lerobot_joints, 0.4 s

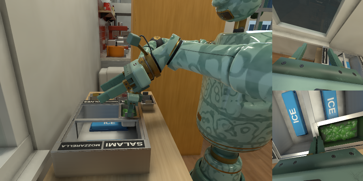R joints 102 10 -115 91 107 -73 92, 487 -12 144, 16 3 -99, 18 -98 0, 2. L joints 120 72 -106 135 68 -90 109, 509 321 383, 85 17 -50, 20 -98 1, 72. Torso joints 362. Base. Camera 388 729 541, 9 -94 -34, -99 -10 2
{"right_j1.pos": 102.2, "right_j2.pos": 10.1, "right_j3.pos": -115.3, "right_j4.pos": 90.6, "right_j5.pos": 107.4, "right_j6.pos": -73.5, "right_j7.pos": 92.2, "right_grip.pos": 2, "left_j1.pos": 119.7, "left_j2.pos": 71.5, "left_j3.pos": -105.8, "left_j4.pos": 135.3, "left_j5.pos": 68.0, "left_j6.pos": -90.4, "left_j7.pos": 109.4, "left_grip.pos": 65, "t1.pos": 361.7, "forward.pos": 0.0, "left.pos": 0.0, "turn_left.pos": 0.0}

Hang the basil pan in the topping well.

{"right_j1.pos": 102.0, "right_j2.pos": 10.0, "right_j3.pos": -115.9, "right_j4.pos": 91.2, "right_j5.pos": 106.4, "right_j6.pos": -73.2, "right_j7.pos": 93.3, "right_grip.pos": 0, "left_j1.pos": 119.8, "left_j2.pos": 71.6, "left_j3.pos": -105.8, "left_j4.pos": 135.4, "left_j5.pos": 68.0, "left_j6.pos": -90.4, "left_j7.pos": 109.4, "left_grip.pos": 65, "t1.pos": 361.6, "forward.pos": 0.0, "left.pos": 0.0, "turn_left.pos": 0.0}
